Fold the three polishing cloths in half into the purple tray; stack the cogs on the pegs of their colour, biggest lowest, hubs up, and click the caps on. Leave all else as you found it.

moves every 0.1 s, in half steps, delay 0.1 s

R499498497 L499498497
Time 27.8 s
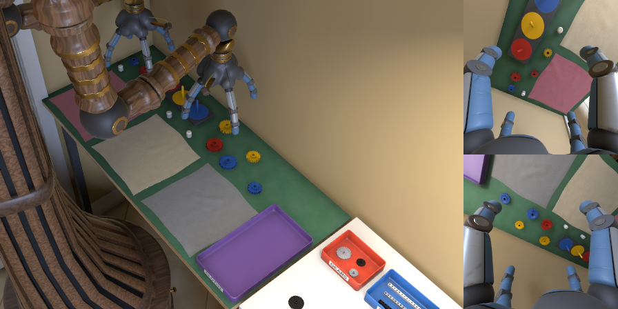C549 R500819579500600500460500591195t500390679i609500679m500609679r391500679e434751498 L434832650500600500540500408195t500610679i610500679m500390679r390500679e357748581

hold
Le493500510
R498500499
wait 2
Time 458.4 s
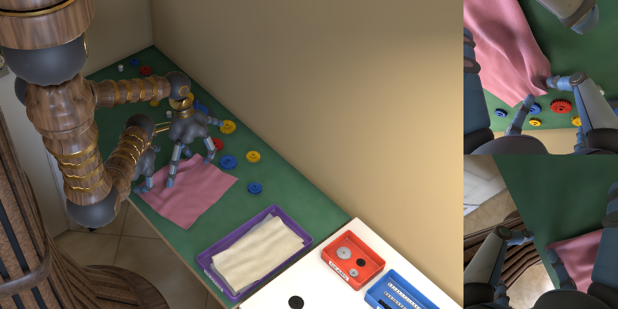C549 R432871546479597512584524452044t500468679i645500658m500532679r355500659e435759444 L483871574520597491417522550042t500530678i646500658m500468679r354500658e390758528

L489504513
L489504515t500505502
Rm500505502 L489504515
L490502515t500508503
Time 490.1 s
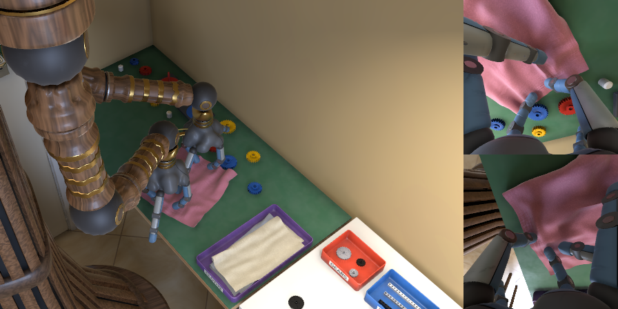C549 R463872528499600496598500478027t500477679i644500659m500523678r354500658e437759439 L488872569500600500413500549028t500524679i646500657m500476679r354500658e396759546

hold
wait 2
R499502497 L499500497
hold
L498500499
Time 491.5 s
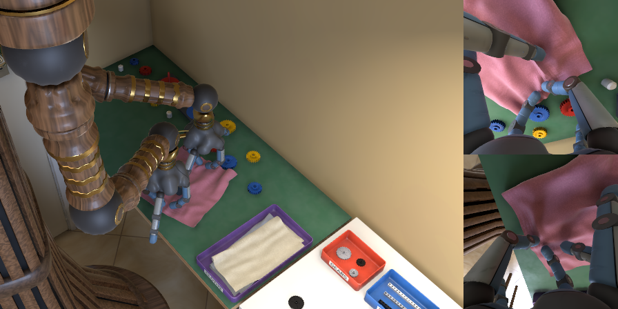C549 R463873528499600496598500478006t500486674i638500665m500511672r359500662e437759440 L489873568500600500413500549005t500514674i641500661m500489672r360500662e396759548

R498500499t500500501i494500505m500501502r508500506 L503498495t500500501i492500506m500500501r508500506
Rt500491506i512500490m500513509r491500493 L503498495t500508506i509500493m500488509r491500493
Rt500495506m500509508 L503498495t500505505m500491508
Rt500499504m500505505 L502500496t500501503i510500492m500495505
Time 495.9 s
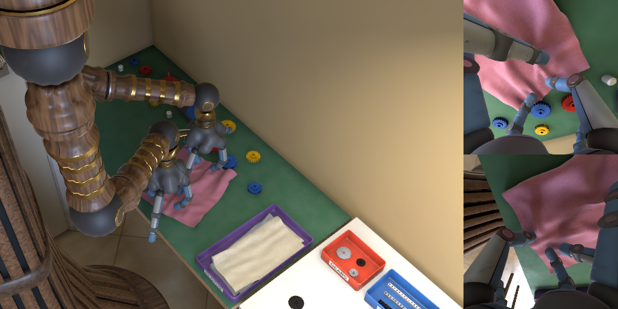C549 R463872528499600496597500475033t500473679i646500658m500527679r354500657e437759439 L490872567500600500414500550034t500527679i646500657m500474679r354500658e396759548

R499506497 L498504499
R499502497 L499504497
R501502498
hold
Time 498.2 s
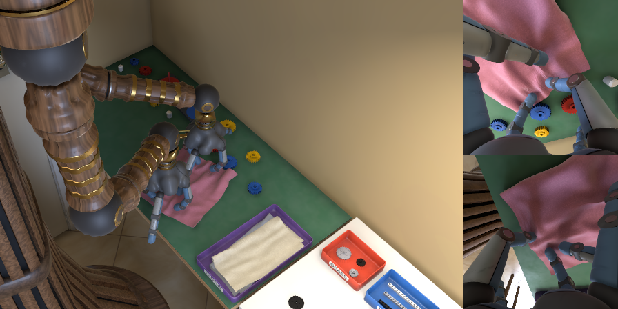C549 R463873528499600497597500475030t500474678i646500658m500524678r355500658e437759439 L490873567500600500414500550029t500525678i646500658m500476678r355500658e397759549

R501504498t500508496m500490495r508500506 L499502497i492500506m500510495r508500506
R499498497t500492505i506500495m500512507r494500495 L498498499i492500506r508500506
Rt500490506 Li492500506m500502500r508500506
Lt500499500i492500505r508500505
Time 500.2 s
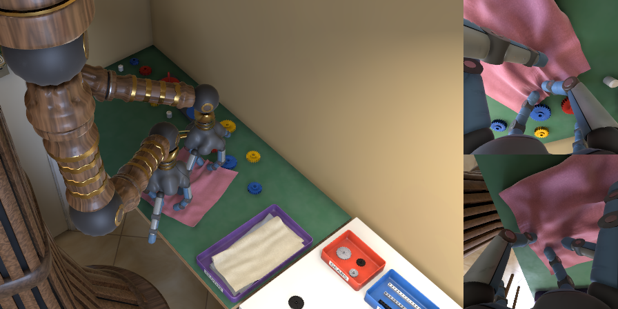C549 R463873528499600497597500475028t500476679i646500658m500524679r355500658e437759439 L490873568500600500414500550013t500516677i639500663m500483677r362500664e397759549

R497492496501500503500t500488501m500514502 L496490498502500501500t500513501i505500495m500486501r494500495
R497488496503498504500t500489500m500512500 L499486497503500504500t500509501
R497488496506498505500t500497499m500503499 L499486497504498506500i503500498
R496492494507498508500t500504499m499497499 L496488498505498507500
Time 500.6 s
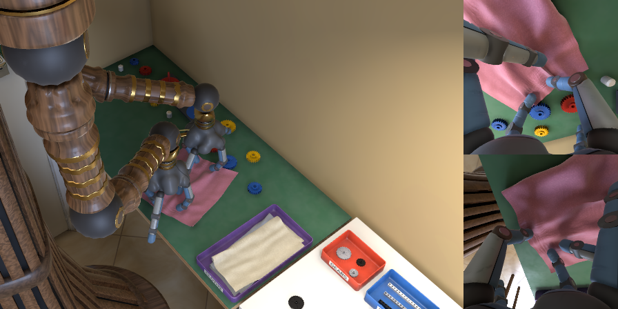C549 R463872527498600497597501475049t500465680i646500658m501534681r355500658e438760437 L489872567499600500414499550037t500529679i644500659m500472678r356500659e397759548

R497494492506498510500m499495499 L497492496507498508500
R495496493506500512500 L497496496506498510500
R494500495504500511500 L496500498506498510500
R496504494502500510500 L496502498507498508500
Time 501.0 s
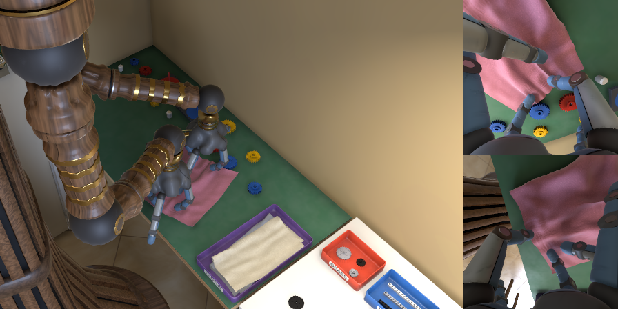C549 R462870526491600502597509477045t500467679i646500658m500532679r355500658e438760433 L489870567492600505413491548043t500532679i646500657m500468679r355500658e399758551

R497508496t500501500 L496504498
R497508496501500503500 L498506499
R497506496 L498506499
R498504499 L498504499
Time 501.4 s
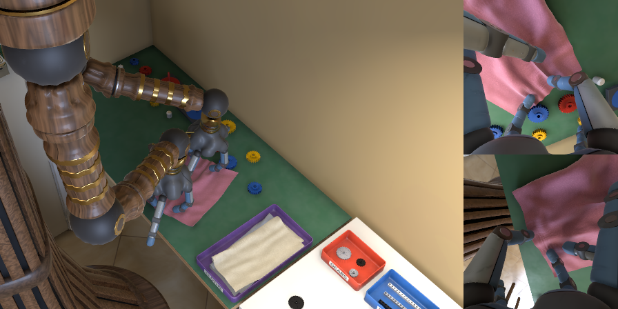C549 R461871526486599503596514477044t500468679i646500658m500532679r355500658e438760434 L488871567489599509413486547043t500532679i646500657m500468679r355500658e402758554

R498502499
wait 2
Rm500501500
Lt500501499
R496502498 L496500498
L496502498
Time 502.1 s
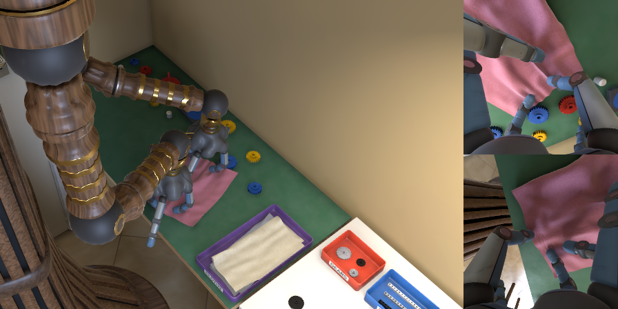C549 R461872525486599503596514477043t500468679i646500658m500531678r355500658e438760434 L488872567489599508413486547043t500531679i646500657m500469678r355500658e402758554

R498502499m500501501
Lm500501500
Lt500497499i498500502m500505498r502500502
R493504501 L496502500t500494498i494500505m500510496r507500506
R489502504 L494500504t500493497i492500507m500511495r508500506
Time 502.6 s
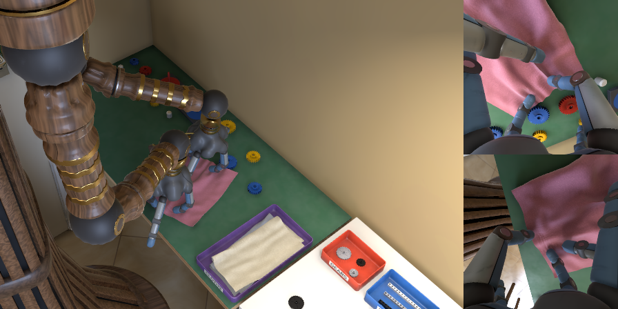C549 R461872525486599503596514477043t500468679i646500658m500531678r355500658e438759434 L488872567489599508413486547042t500532678i646500658m500470678r355500658e402758554

R486502507 L491498505i492500506m500507497r508500506
R486502507m501499501 L489500504t500499500i492500506m500501500r508500506
R483502507m502498501 L489500504t500502501i492500506m500497502r508500505
R483502507m503497500 L491500505t500503502i492500505m500495503r508500505
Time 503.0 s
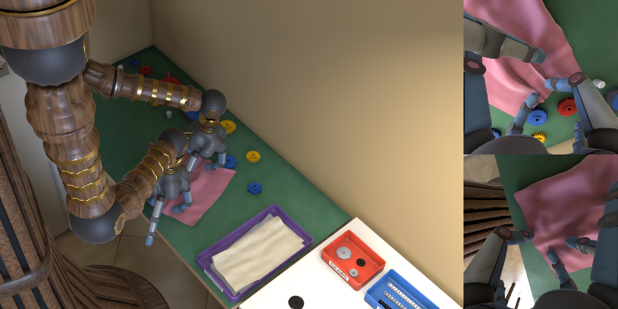C549 R460872526487599503596513477047t500468679i646500658m498535679r355500658e438759434 L487872568489599508413486547026t500525675i636500666m500479674r364500666e401758553

R485502508m503495500 L491500505t500503502i496500502r506500504
R485502508m503495499 L491502505t500503502i501500499m500496502r499500500
R488502506m503496499 L492502503i505500497r495500497
Rm502497499 Li506500496m500497502r492500495
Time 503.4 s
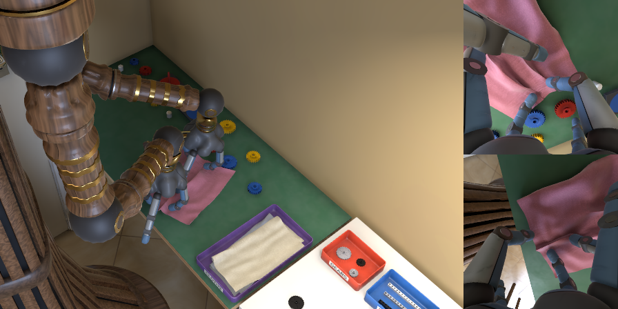C549 R457871528487599503596514477045t500468679i646500658m500533680r355500658e438760435 L485872569489599508413486547034t500528678i630500670m500475676r371500670e399758551

Li506500496r492500495
Li506500496r493500495
Li505500496m500497502r496500496
Rm500499499 Lt500501501i504500496r496500496
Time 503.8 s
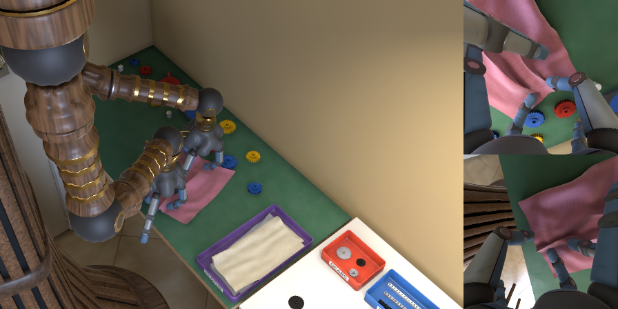C549 R457872528486599503596514477043t500468679i646500658m501531679r355500658e438759436 L485872569489599508413487547036t500529678i638500664m500474677r361500664e399759551

Li504500496r494500495
Rm499500500
Rm499502500 Li505500496r495500496
L494502499502496501500i505500496r495500496
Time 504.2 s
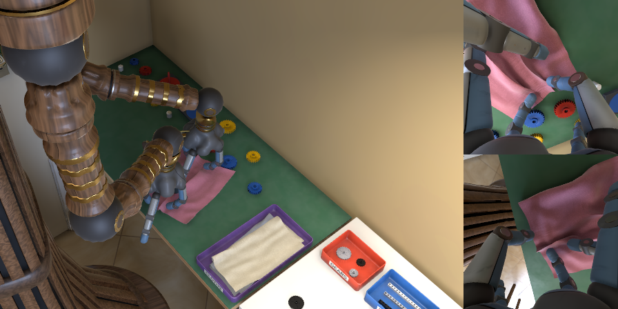C549 R457872529486599503596514477042t500468679i646500658m501530678r355500658e438759436 L485872570489599508413487547037t500530679i638500664m500474677r360500663e399759551

L489500499501490503500t500501500i505500496m500496502
L487502500498488499500t500504500i505500496m500493502r497500497
L487504500496488494500t500501500i504500496m500496501r497500497
L485504499495488491500t500506500i503500497m500490501r496500497
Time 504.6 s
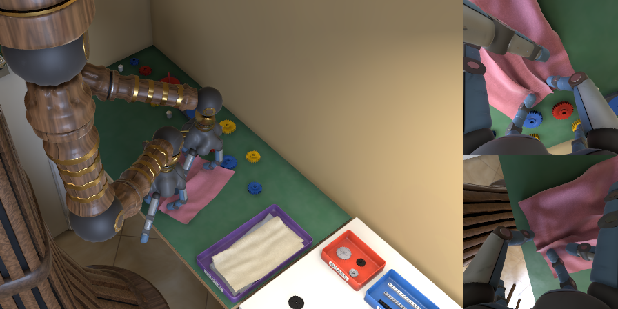C549 R457872529486599503596514477043t500468679i646500658m500531678r355500658e438759436 L484872570489599507410487542041t500532679i643500660m500471678r357500660e398759549

L487506500496492489500i503500497m500490501r495500496
L489508499496496489500t500504500i504500496m500491501r497500497
L494506499496498489500m500492502
L496504498499500493500m501493503
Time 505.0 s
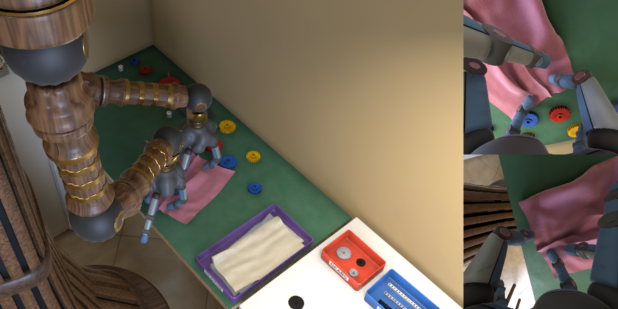C549 R457872528486599503596514477043t500468679i646500658m500532678r355500658e438759436 L482873570497600502407497537053t500537679i643500660m499465677r354500657e393759541

Lt500503500i505500496m501491503r497500497
hold
L503504495500502500500t500504500i503500497m501491502
L503504493500504500500t500506500m501488502
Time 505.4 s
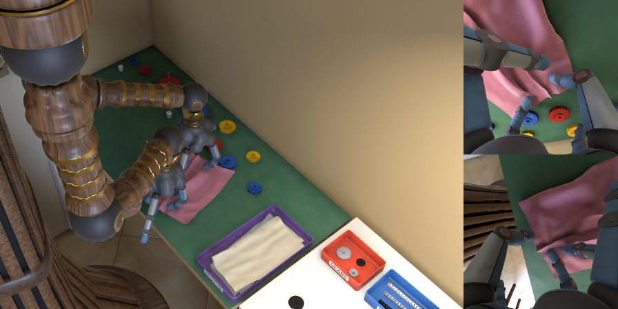C549 R457872529486599503596514477043t500468679i646500658m500532678r355500658e438759436 L482873570500600502407500537056t500538679i646500658m500462678r357500660e392759538

L503504493m501488503
L505504494500504500500t500507501m501486503
L505502494t500507501m501485503
L503502493500502500500t500508501m501482503
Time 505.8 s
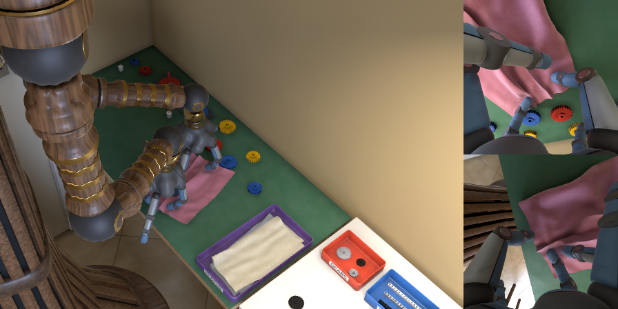C549 R457872529486599503596514477043t500468679i646500658m500532678r355500658e438759436 L483873569500600501408500539064t500543678i646500657m500459677r356500660e392759539

L503504495500504500500t500507501m501483503
L505504494t500507500m501483502
L505504494502502501500t500508500m501482502
L503504493502502501500t500507500m501482502
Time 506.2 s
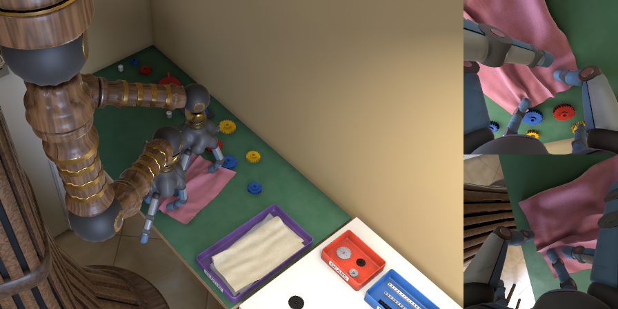C549 R457872528486599503596514477043t500468679i646500658m500532678r355500658e438759436 L484873568501600501409500541079t500551679i646500657m500451678r356500660e393759540

L503504493500504500500t500506500m501480502
L505504494t500499500
L505504494t500499500i499500501m501485502
L504504491501502503500t500499500m500498501r498500498
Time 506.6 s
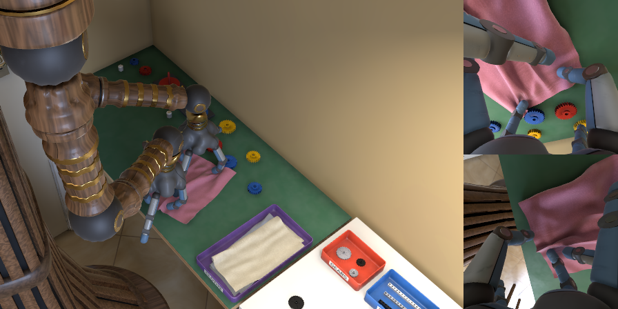C549 R457872529486599503596514477043t500468679i646500658m500532678r355500658e438759436 L484873568501600502410500543093t500558679i646500657m500445678r356500660e393759541

L504504491t500498499m499503500
L503504493500502500500t500493498i494500505m500509499r501500501
Lt500491498i492500506m501510499r505500504
L499496497t500494500i492500506m501506500r508500507
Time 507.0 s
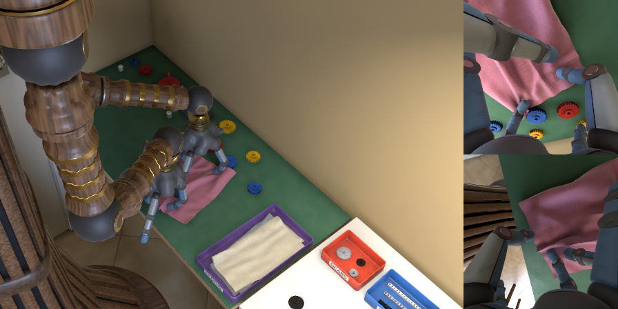C549 R457872529486599503596514477043t500468679i646500658m500532678r355500658e438759436 L486873567501600502410500544088t500555678i645500659m499448677r357500661e394759542

L496490498i492500506r509500507
L498484499t500499501i492500506m501501501r505500504
L498484499t500504501i507500495m500494502r493500494
L498488499t500508501i512500491m500490502r491500493
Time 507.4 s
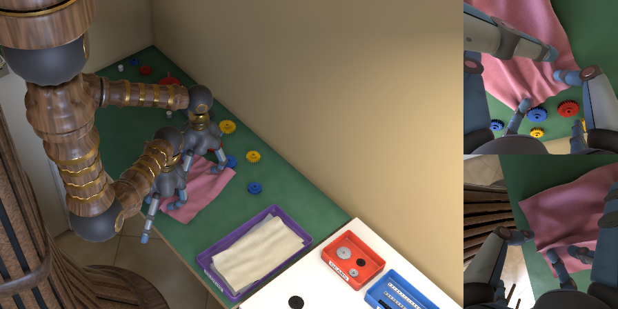C549 R457872528486599503596514477043t500468679i646500658m500532678r355500658e438760435 L486871567501600502410500544076t500549678i634500667m500453677r367500668e393759540

Lt500507501
Lr495500496
Lr495500495
Lt500498500m500502500r496500496
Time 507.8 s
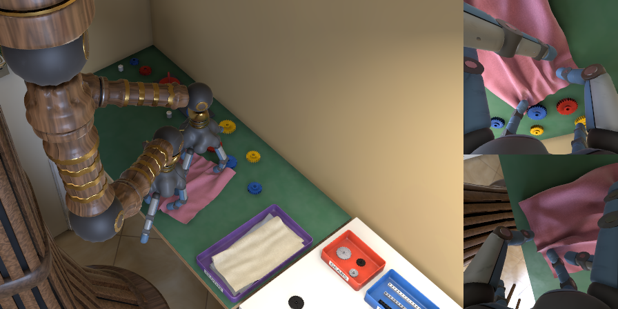C549 R457872528486599503596514477043t500468679i646500658m500532678r355500658e438759436 L486870567501600502410500544092t500556679i646500658m500444679r358500661e393759540

L499498497t500492500m500508500
L499496497t500488500m500512500
L501494498500502500500t500488500m500512500
L501494498t500488500m500513500
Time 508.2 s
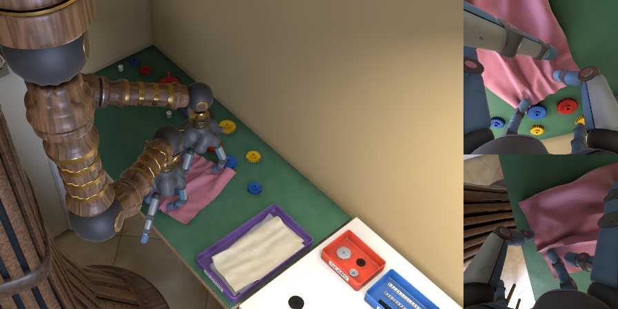C549 R457872529486599503596514477043t500468679i646500658m500532678r355500658e438759436 L486870567501600502410500544078t500549679i646500658m500450679r359500662e393759540

L503496499500502500500t500488500m500513500
L503498499500504500500t500488500m500513500
L503498499500504500500t500489500m500512500
L503498499500504500500t500496499m500506498
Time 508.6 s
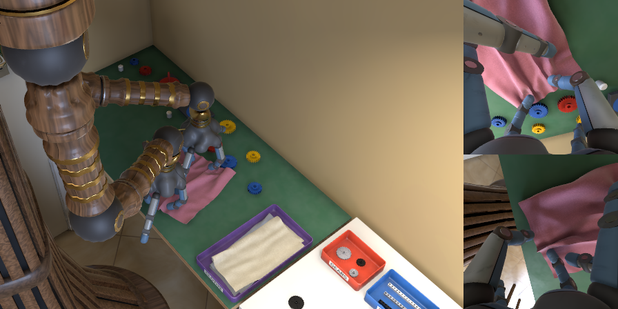C549 R457872529486599503596514477043t500468679i646500658m500532678r355500658e438759436 L487869567500600502411499546044t500531679i646500658m500467679r359500662e393759541

L504498500500504500500t500498500m500502500
L504498500500504500500t500498499m500503499
L504498500500504500500t500493497i498500502m500509496r498500498
L503498499498504499500t500498500i500500499m500502500r495500496
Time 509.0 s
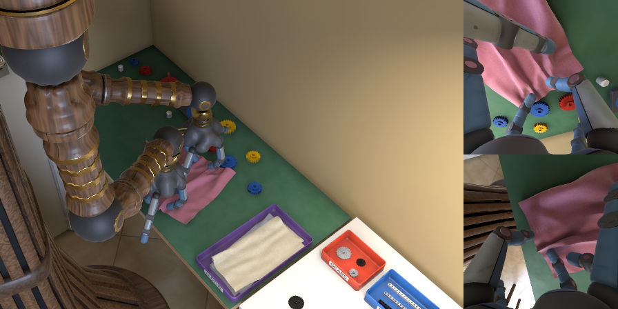C549 R457872529486599503596514477043t500468679i646500658m500532678r355500658e438759436 L488869567500600502413499549036t500528679i646500658m500472679r359500662e394759542

L503500499498504499500t500498499i499500500m500504498r496500496
R498500499 L503500499500504500500t500503502i502500498m500496502r495500495
L503498499500504500500t500499500i503500497m500501500
L503498499500504500500t500495498i502500499m500506497r499500499
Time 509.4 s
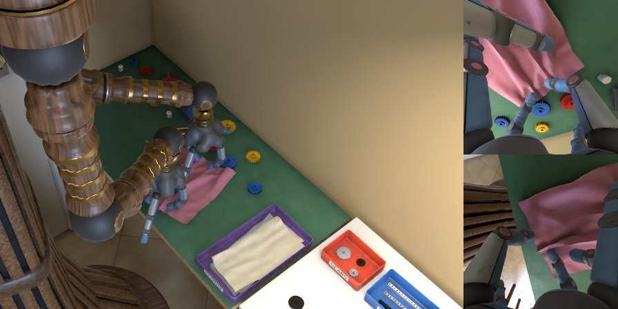C549 R457872529486599503596514477043t500468679i646500658m500532678r355500658e438759436 L489869567500600501414500552029t500525678i641500662m500476677r359500662e395759544

R498502499m500500501 L503498499t500500501i504500496m500499501r495500495
L503498499500502500500i505500496r495500496
Lt500504502r495500496
R496502500 L501500498r495500496
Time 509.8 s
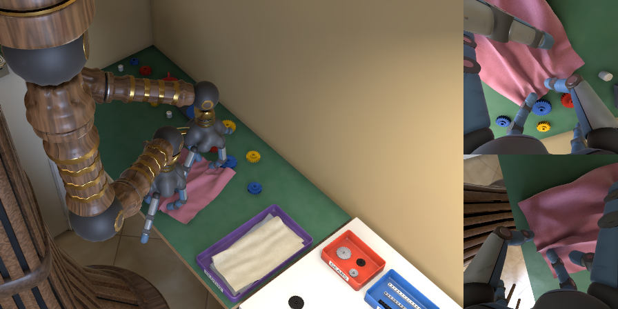C549 R457872529486599503596514477043t500468679i646500658m500531679r355500658e438759436 L490869567500600501416500554029t500525679i645500658m500476678r359500662e395759545

R493502501m500501501 L499502497r496500496
R492502503m501501501 L498504499
R492502503 L498504499r497500497
R490504502 L498506499r495500496
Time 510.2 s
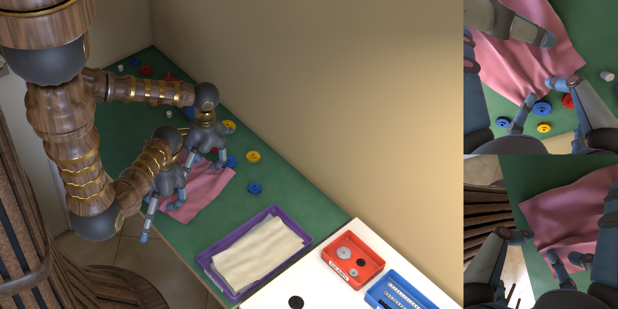C549 R456872529487599503596514477045t500468679i646500658m499533679r355500658e438759436 L490870567500600501416499554031t500526679i646500657m500475678r357500660e396759546

L498508499
R490504502m503498500 L499508502r498500498
R490504502m503497499 L499508502
R489504504m504496499 L498506499
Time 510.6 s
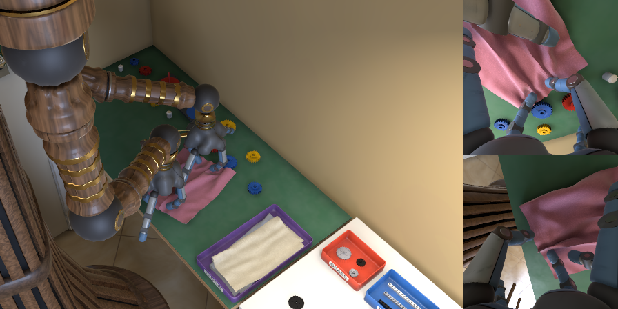C549 R456872529487599503596513477046t500468679i646500658m498535680r355500658e438759436 L490872567500600501416499554031t500526679i646500657m500475678r354500657e396759547

L498502499
Rm503496499 L498500499
hold
R498502499
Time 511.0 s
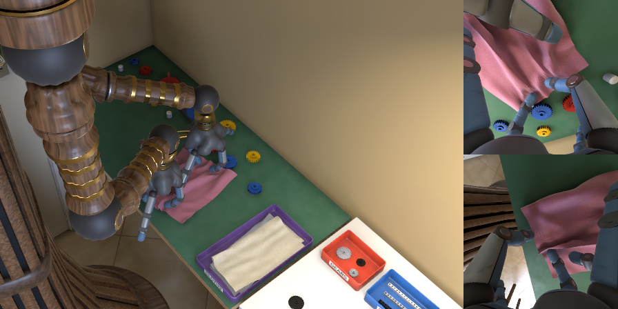C549 R454872530487599503596514477043t500468679i646500658m501531679r355500658e437759437 L490873567500600501415499553031t500526679i646500657m500475678r354500657e397759548

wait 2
L498502499m500499501
Rm500499501 Lt500498500m500502501
L498504499t500496498i498500501m500505498r502500501
Rm500500501 Lt500491496i493500506m500512494r507500506
Rm499500500 L498506499t500487494i492500506m500518491r508500506
L498504499500502500500i492500506m500514493r508500506
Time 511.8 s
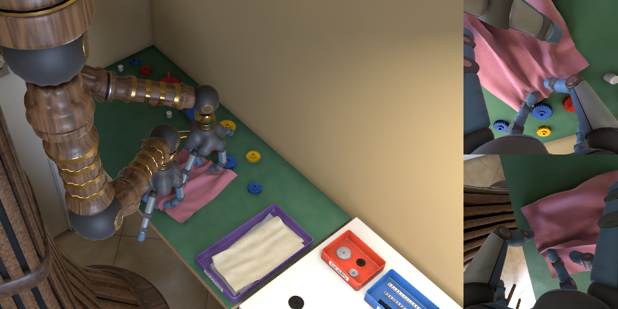C549 R455872530487599503596514477042t500468679i646500658m501530679r355500658e437759437 L490873567500600501415500553023t500522677i644500659m500479677r357500659e397759548

Li492500506r508500506
Rm500501501 L499500497t500498499i492500505m500503499r508500505
L499500497t500498500i492500505r508500505
L498500499i492500505r508500505
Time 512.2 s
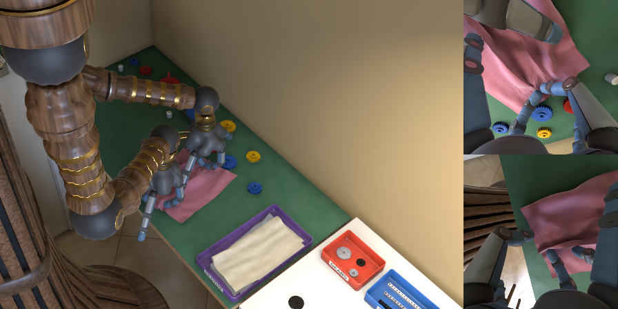C549 R455872530486599503596514477042t500468679i646500658m500531679r355500658e437759437 L490874567500600501416500554001t500512673i635500666m500492671r365500666e397759549

L498502499t500497499i492500505m500503499r508500505
Rm499501500 Li492500504r508500504
L499502497t500497499i492500504m500504499r508500504
Li493500504r507500504
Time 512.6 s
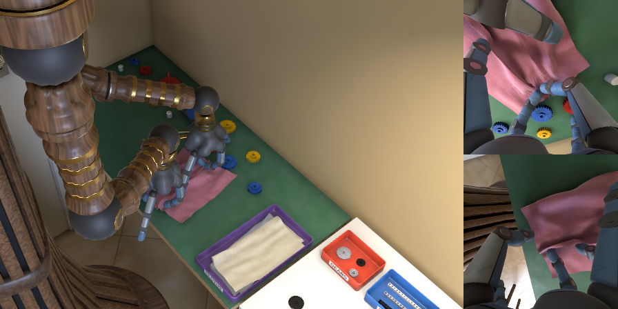C549 R454872530487599503596514477043t500468679i646500658m501531679r355500658e437759437 L490874567500600501416499554000t500512674i625500672m500492671r375500672e397759549

Rm499502501 L499504497m500504498r505500503
Lt500496499i494500503m500505498
Lr502500501
L499504497m500505497
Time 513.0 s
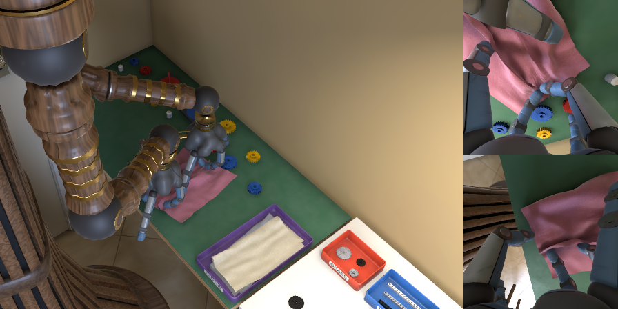C549 R454872530486599503596514477043t500468679i646500658m500532679r355500658e437759437 L490874567500600501416499554000t500511674i620499675m500492673r384500677e398759549

Lt500496498m500506497
Lt500495498i496501502
Rm498502501
hold
Lm500507496
hold
hold
Lt500495497
hold
hold
hold
hold
Rm498502502
hold
hold
Rm499502501
hold
hold
hold
hold
Rm499503501
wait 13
R499500497
R499498497t500503500m499499501
R502500496496504498500t500504498m500495498
R505502498495508496500t500503500m500497500
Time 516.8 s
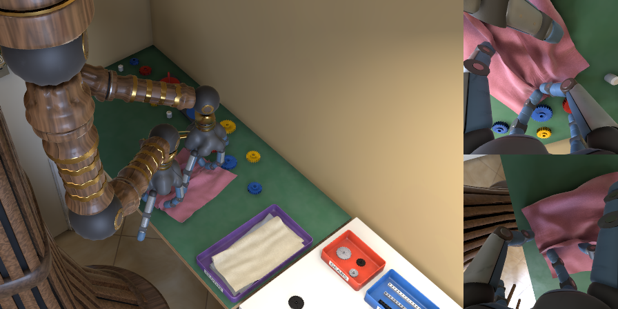C549 R454872530487599503596514476042t500470679i646500658m500532679r355500658e437759437 L490874567500600501416499554000t500511675i619499675m500492673r384500677e398759549

R504502502496510494500t500502499m500497499
R504500502496510494500t500504498i498500502m500494497r503500503
R504500502496510494500t500504500i500500499m500497500r499500499
R504500502496510494500r499500499
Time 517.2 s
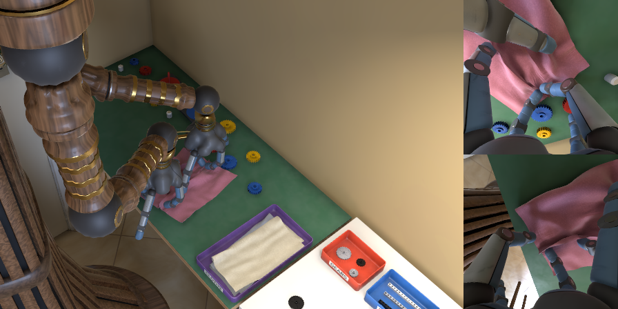C549 R456872530491600500595509469032t500474677i645500659m500526677r355500659e437759438 L490874567500600501416499554000t500511675i618499676m500492673r384500677e398759549

R503500499496510494500t500502502m500499502
R504502497496508494500t500504501m500497501
R504502497497506496500t500505500m500496500
R504500497t500506499m500495500
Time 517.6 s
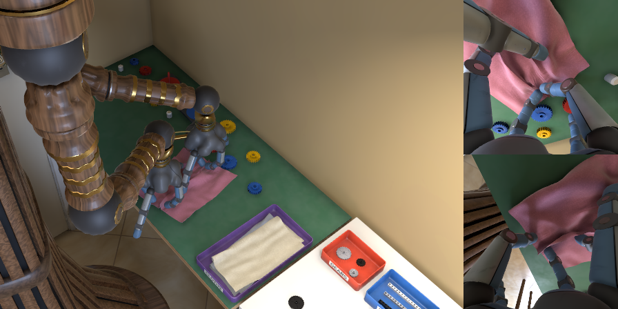C549 R457873530495600498592504462025t500478679i641500662m500523679r354500657e437759440 L490874567500600501416499554000t500511675i618499676m500492673r384500677e398759549

R504500495m500495500
R504500495t500505500m500495500
R504500495m500495500
R504500495t500501500m500497500
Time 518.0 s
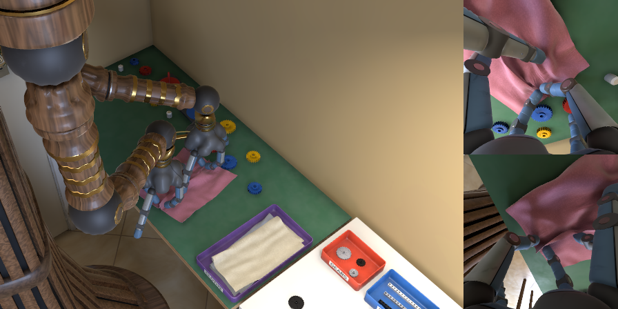C549 R458872530495600498592504461014t500484679i641500662m500518679r354500657e437759440 L490874567500600501416499554000t500511675i618499676m500492673r384500677e398759549

R504500497t500504497i504500496m500492496r502500502
R504500497t500509495i501500500m500486492r507500506
Rt500511494i496500503m500484490
Ri493500505r508500506
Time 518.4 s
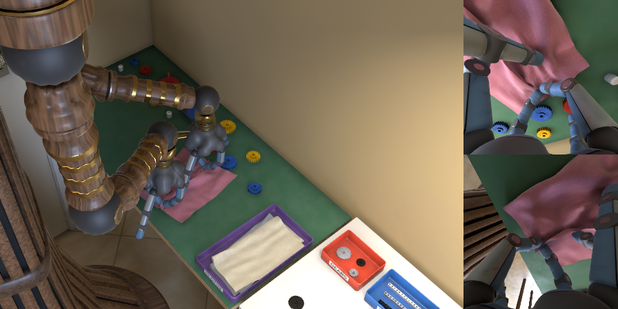C549 R459873530495600498592504461000t500490676i640500663m500510675r358500661e437759440 L490874567500600501416499554000t500511675i618499676m500492673r384500677e398759549

Ri492500506r508500506
Ri492500506r508500506
Ri492500505m500489494r508500505
Ri494500504r508500505
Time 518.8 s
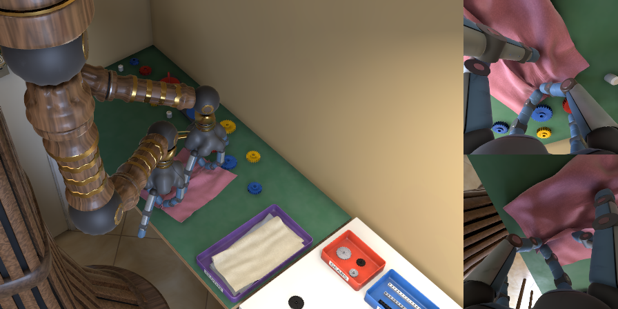C549 R459873530495600498592504461000t500490676i631500669m500510675r367500668e437759440 L490874567500600501416499554000t500511675i618499676m500492673r384500677e398759549

Rr508500505
Ri495500503r508500505
Ri497500502m500490494r508500505
Rt500507496i498500501r506500503
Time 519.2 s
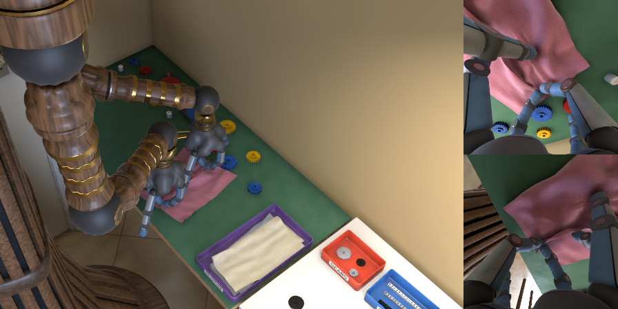C549 R459873530495600498592504461000t500490676i627500672m500509675r376500673e437759440 L490874567500600501416499554000t500511675i618499676m500492673r384500677e398759549

Rt500506497i499500500m500491495r503500501
hold
Ri497500501m500492495r502500501
Ri495500502r503500501
Rt500505497i495500503m500493496
Rt500504498i494500503m500494497
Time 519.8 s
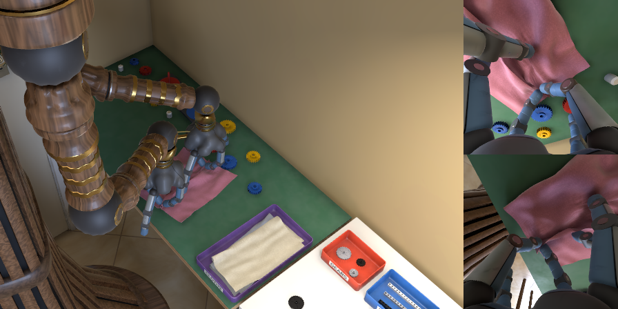C549 R459873530495600498592504461000t500490676i622500674m500509676r383500677e437759440 L490874567500600501416499554000t500511675i618499676m500492673r384500677e398759549

hold
Ri498500501m500495497
Rt500503498i498500501
Rt500502499m500496498
Rm500497498
Ri499500500r499500500
Rm500497499r498500499
Ri500500499r498500499
Ri501500499r498500499
Rt500501500i503500499m500498499r497500499
Ri505500498m500499500r495500498
Rt500501500i507500497m500501500r493500497
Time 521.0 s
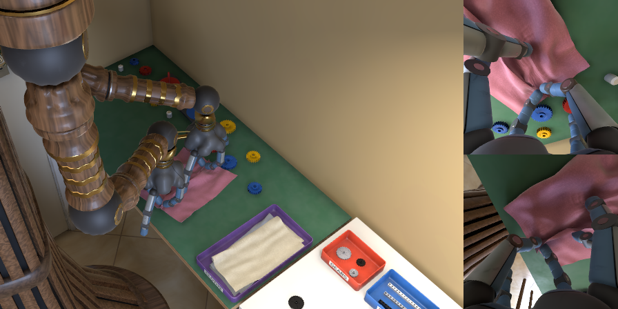C549 R459873530495600498592504461001t500490677i619500675m500510676r381500675e437759440 L490874567500600501416499554000t500511675i618499676m500492673r384500677e398759549

Rt500500501i508500495m500501500r492500495
Ri510500494m500501501r490500494
Rt500499500i510500494m500501501r490500493
Rt500499500i509500494r491500494
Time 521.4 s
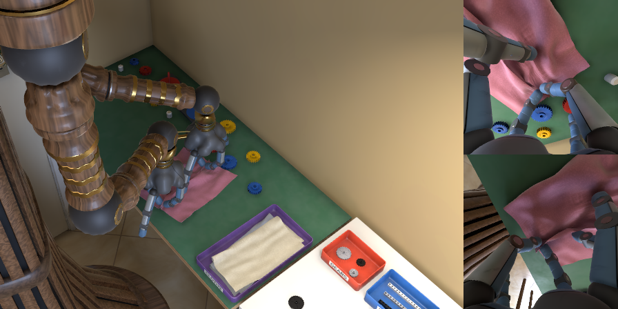C549 R459873530495600498592504461002t500489678i629500670m500511677r370500670e437759440 L490874567500600501416499554000t500511675i618499676m500492673r384500677e398759549

Ri507500495r492500495
Ri506500495r494500495
Ri505500496r496500497
Ri504500497m500501501r496500497
